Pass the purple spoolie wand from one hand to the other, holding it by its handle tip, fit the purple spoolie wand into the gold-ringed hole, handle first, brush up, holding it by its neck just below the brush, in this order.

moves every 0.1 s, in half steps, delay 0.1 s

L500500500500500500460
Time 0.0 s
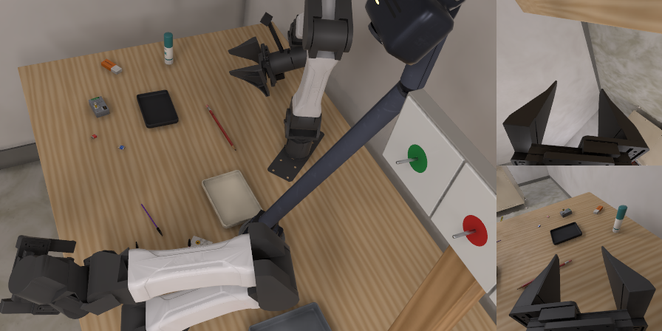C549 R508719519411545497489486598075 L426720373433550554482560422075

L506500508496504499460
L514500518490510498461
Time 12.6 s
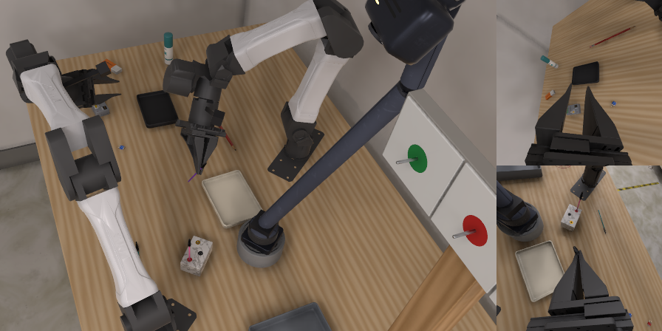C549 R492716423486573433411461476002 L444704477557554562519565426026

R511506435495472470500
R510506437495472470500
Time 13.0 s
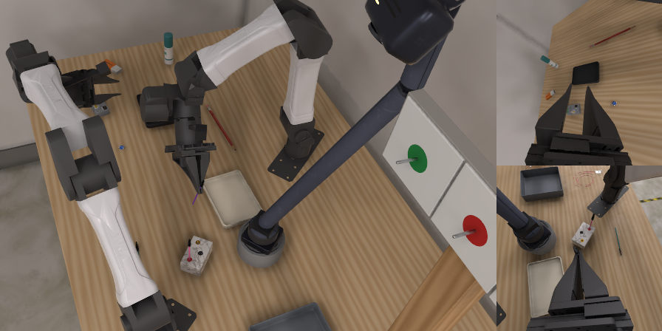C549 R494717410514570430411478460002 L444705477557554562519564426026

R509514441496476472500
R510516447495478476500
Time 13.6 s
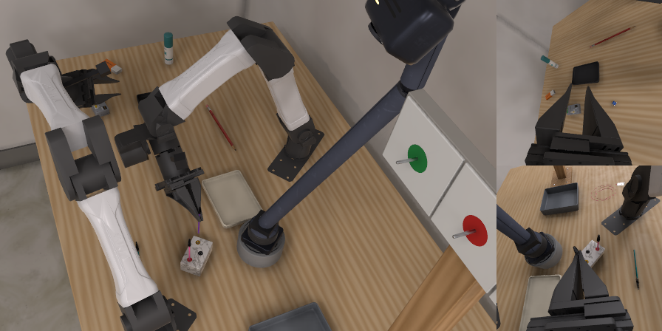C549 R497721398540563433417494445002 L444705477557554562519564426026

R502504498 L498500500
hold
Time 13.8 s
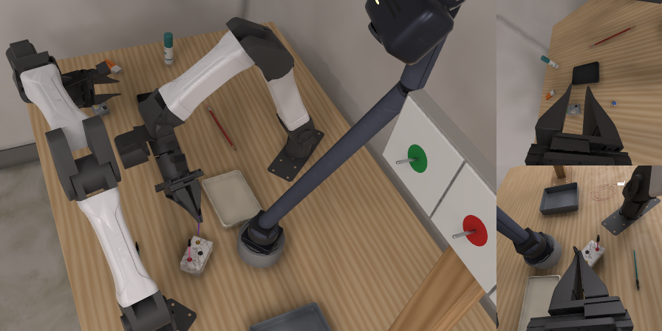C549 R497722397540563433417493445002 L444704477557554562518565426026

R502504498
hold
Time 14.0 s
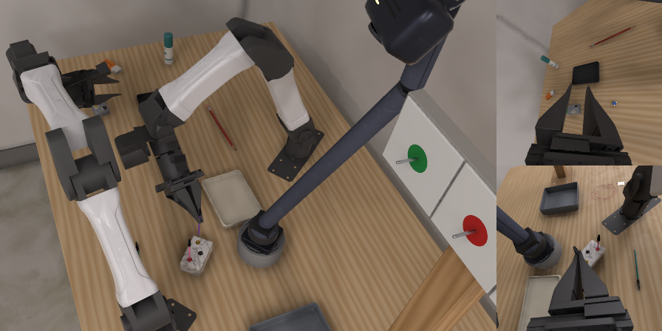C549 R497722397540563433417494445002 L444705477557554562519565426026

hold
R503500495497498497500
R504498493495498497500
R502500490495500497500
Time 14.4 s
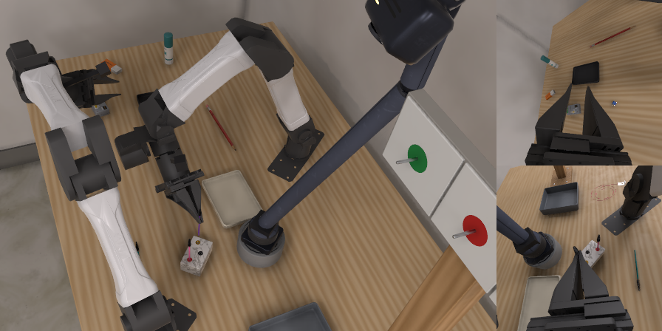C549 R497722397541562433417494444002 L444705477557554562519565426026

R500502490
R502504492497500497500
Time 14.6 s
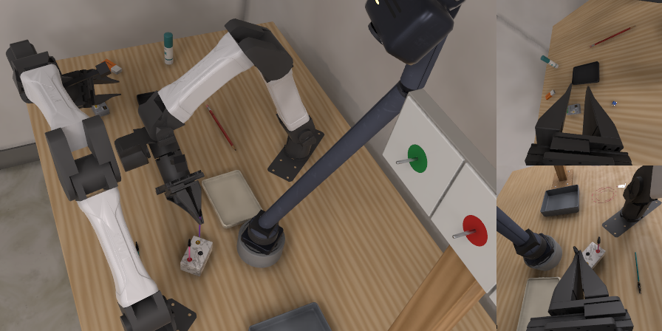C549 R497722396541561432417493444002 L444705477557554562519565426026

hold
hold
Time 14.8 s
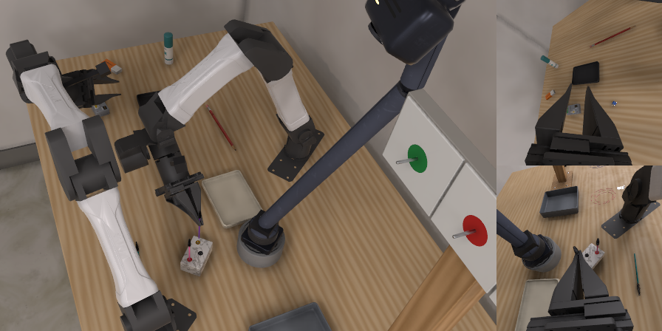C549 R497722396541560431417493445002 L444705477557554562519565426026

hold
hold
R500506500
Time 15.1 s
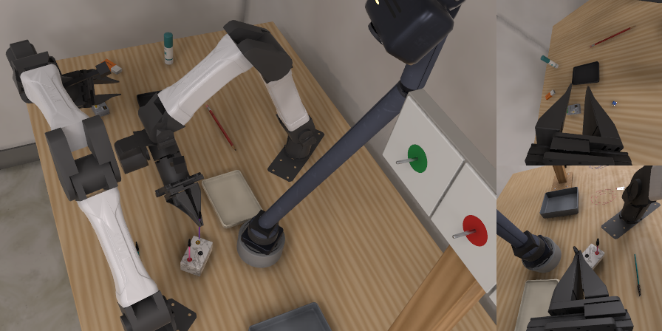C549 R497722396541560431417493445002 L444705477557554562519565426026

R498510502500500500500
R498514500
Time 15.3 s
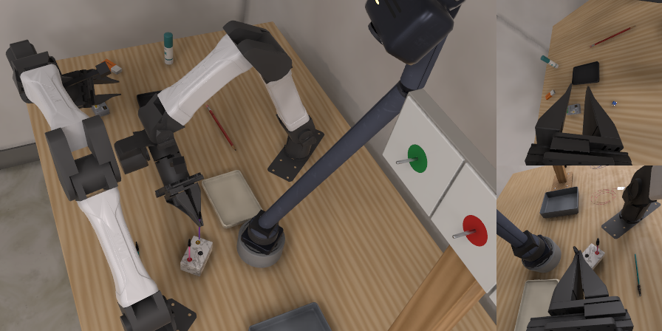C549 R497722396541560431417493445002 L444705477557554562519565426026

R498518502
R498520502498500500500
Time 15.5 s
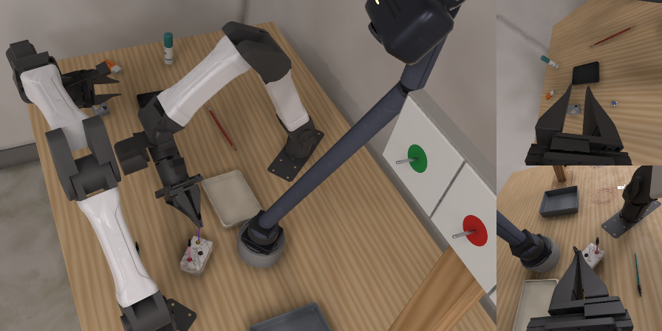C549 R496724396541560431417493445002 L444705477557554562519565426026

R498518502
R498514500
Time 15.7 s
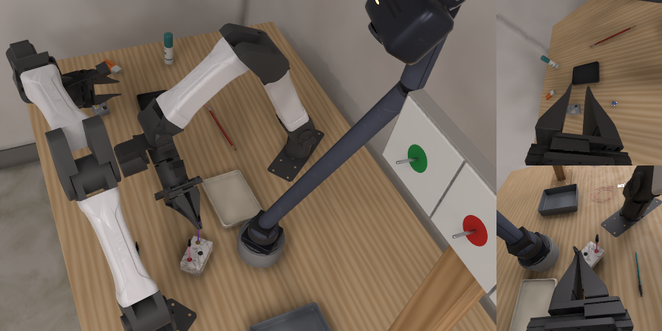C549 R496725396541559430417492445002 L444705477557554562519565426026

R500512500
R500510502
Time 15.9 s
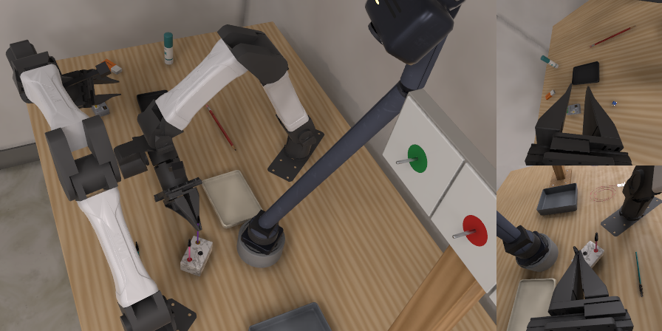C549 R496726396541559430417492445002 L444705477557554562519565426026

hold
R500504502
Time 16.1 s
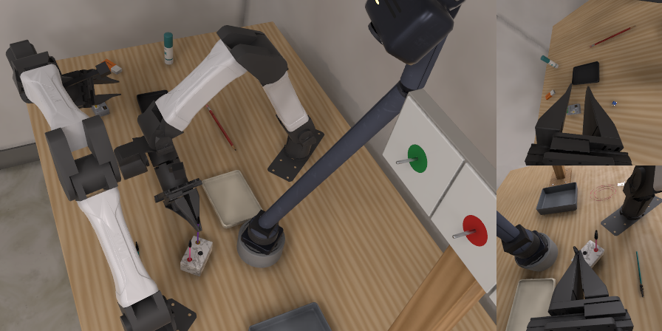C549 R496727396541559430417492445002 L444705477557554562519565426026

hold
hold
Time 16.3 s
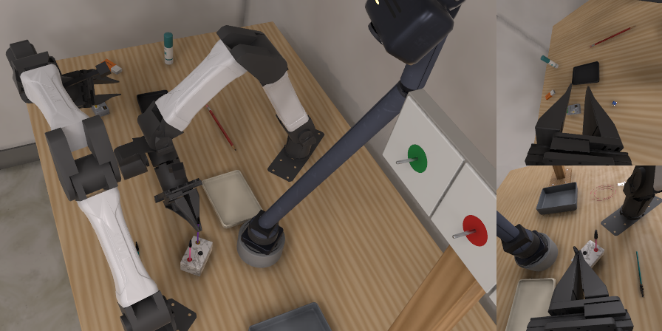C549 R496727396541559430417492445002 L444705477557554562519565426026

R500508500502500500500
R500512500
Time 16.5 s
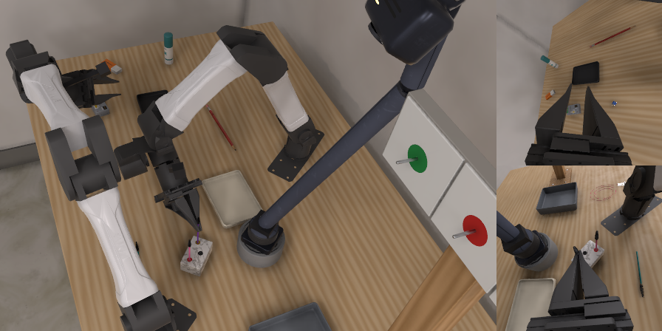C549 R496727396541559430417492445002 L444705477557554562519565426026

R500518500
R500522500
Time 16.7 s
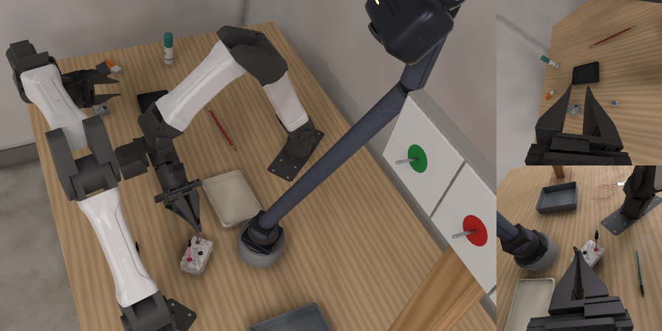C549 R496728396541559431417492445002 L444705477557554562519565426026

R500524500
R500524500
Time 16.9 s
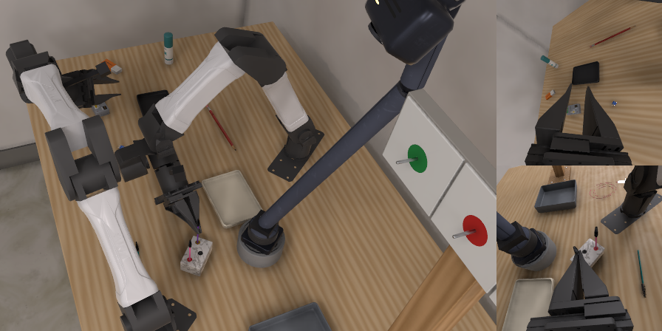C549 R496729395541559430417492445002 L444705477557554562519565426026

R500520502
R500516502
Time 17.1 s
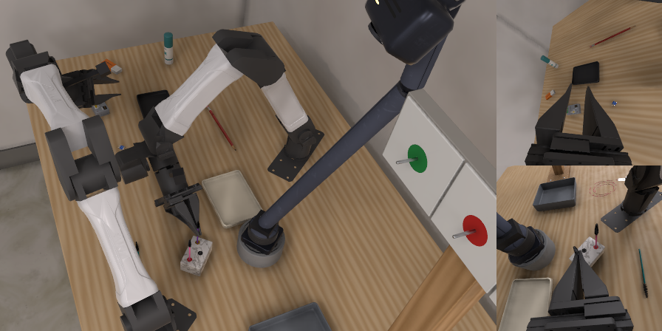C549 R496731396540559430417492445002 L444705477557554562519565426026

R502512500
hold
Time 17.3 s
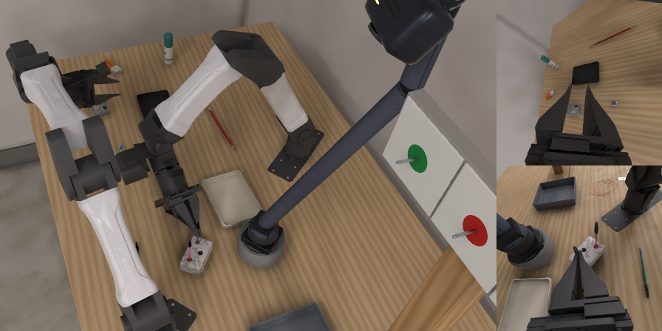C549 R496732396540559430417492445002 L444705477557554562519565426026

hold
R502510500502500500528
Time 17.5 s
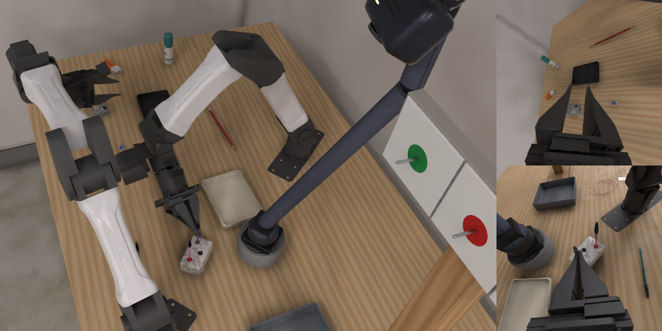C549 R496732396540559430417492445002 L444705477557554562519565426026

R500508500
R500504502
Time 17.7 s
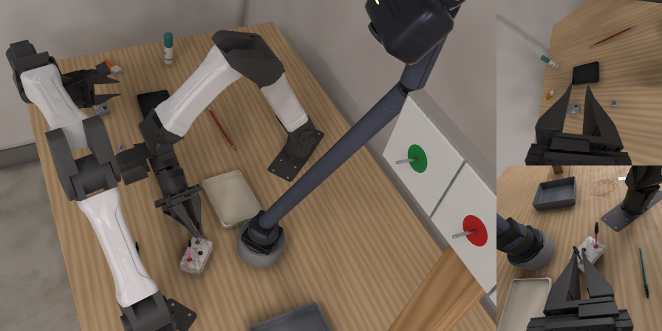C549 R496732395540559430417492445022 L444705477557554562519565426026

R500502502500500500500
R497500503
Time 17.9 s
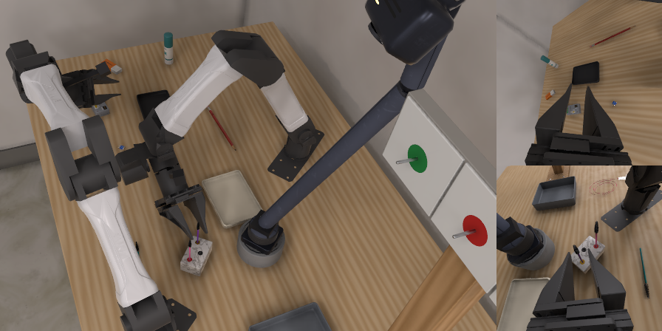C549 R496732396540559430417492445030 L444705477557554562519565426026

R494498507
R488486518
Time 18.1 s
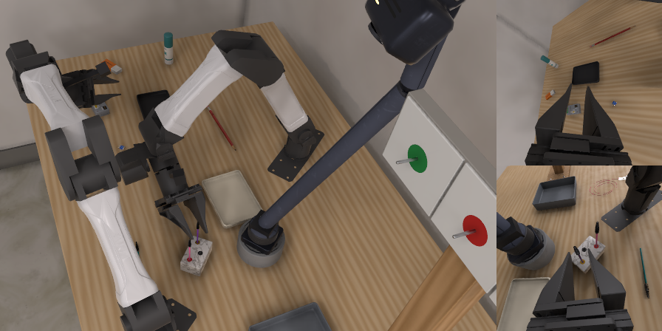C549 R496731396540559430417492445030 L444705477557554562519565426026

R482474527
R477460528
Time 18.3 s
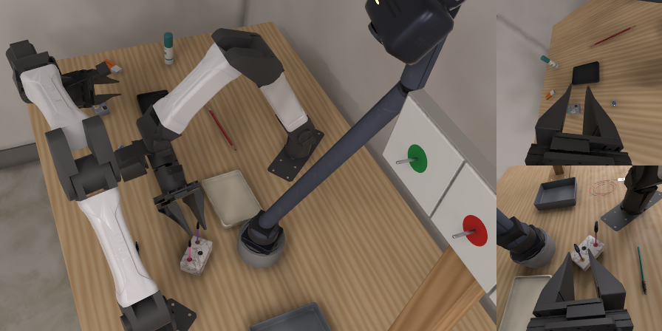C549 R495730398541559430417492445030 L444705477557554562519565426026

R476446525
R481430520
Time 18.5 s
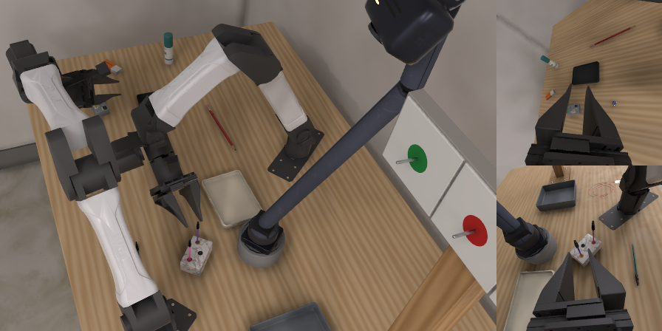C549 R493726401541559430417492445030 L444705477557554562519565426026

R485418519
R490424516
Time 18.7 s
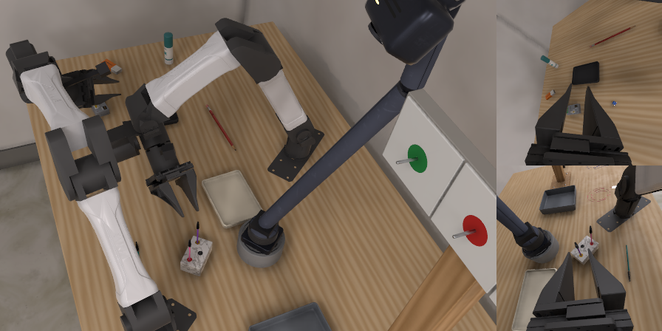C549 R491719403541559430417492445030 L444705477557554562519565426026

R495440513
R498466508
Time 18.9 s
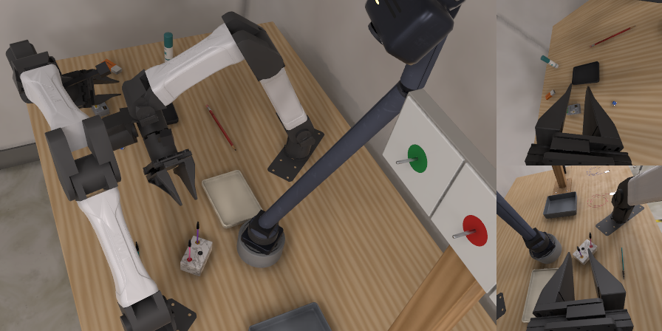C549 R490712404541559430417492445030 L444705477557554562519565426026

hold
R498494502
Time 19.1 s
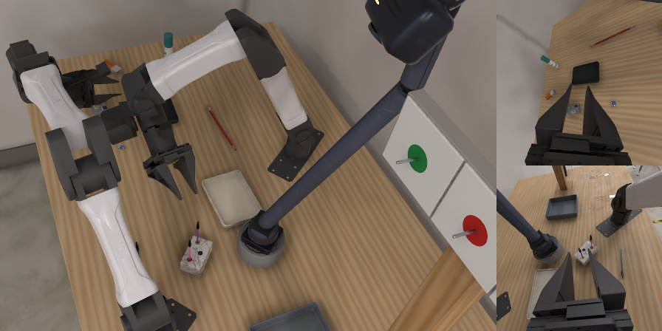C549 R490709405541559430417492445030 L444705477557554562519565426026

hold
hold
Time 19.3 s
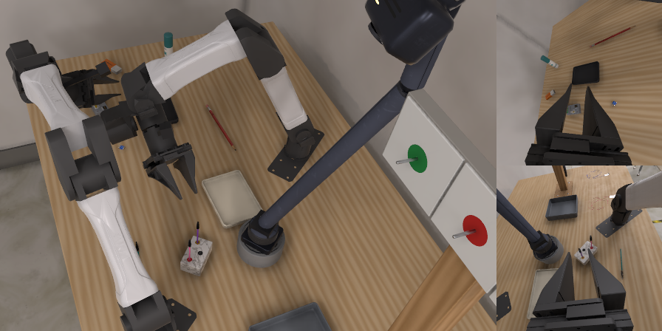C549 R490709405541559430417492445030 L444705477557554562519565426026

hold
hold
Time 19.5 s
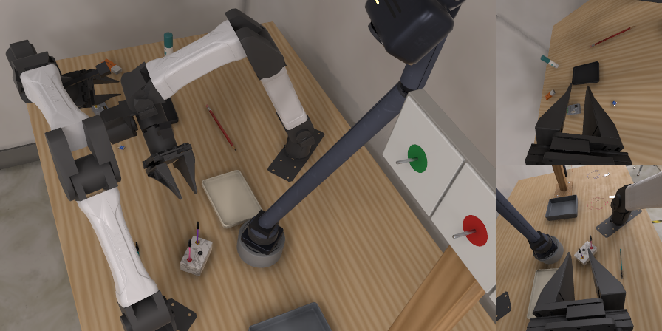C549 R490709405541559430417492445030 L444705477557554562519565426026

hold
hold
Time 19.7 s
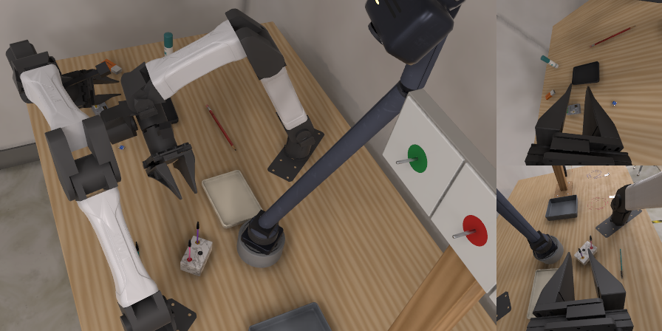C549 R490709405541559430417492445030 L444705477557554562519565426026

hold
hold
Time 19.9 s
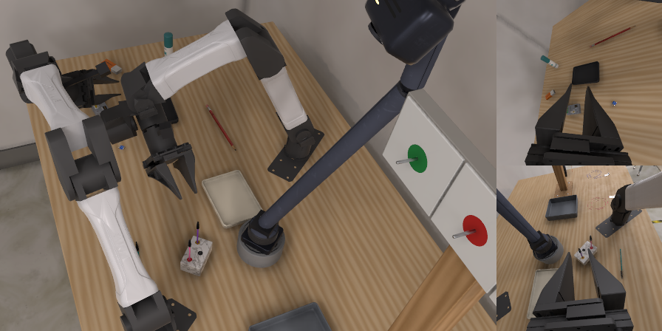C549 R490709405541559430417492445030 L444705477557554562519565426026

hold
hold
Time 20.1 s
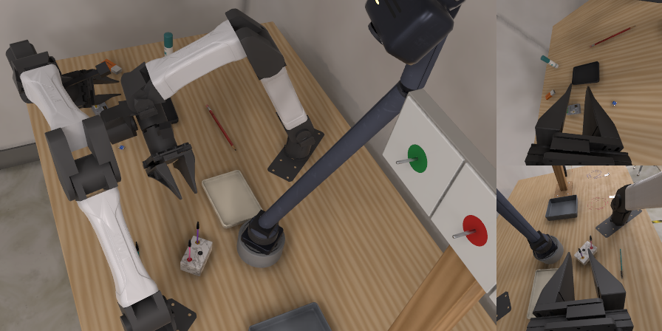C549 R490709405541559430417492445030 L444705477557554562519565426026

done
